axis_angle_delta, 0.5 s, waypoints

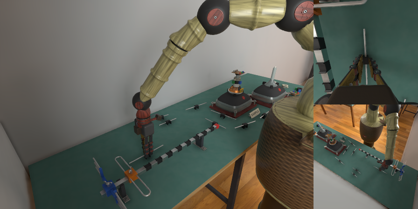R 511 473 802, 0 0 -100, 100 5 0, 19. Base. Camera -126 794 1432, 75 -47 -47, -55 -83 -5

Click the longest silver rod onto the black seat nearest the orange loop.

position: -4.4 2.3 11.6; rotation: 0.01 0.00 -1.00 33.7; gripper: 1.0
base: 0.0 0.0 0.0
